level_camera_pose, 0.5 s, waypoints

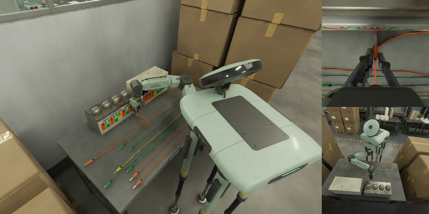R -155 888 928, -5 100 3, 64 0 77, 14. Base. Camera 952, 2 67 75, 100 -3 0
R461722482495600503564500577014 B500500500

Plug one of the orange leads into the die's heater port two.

R455722487495600503564500577000
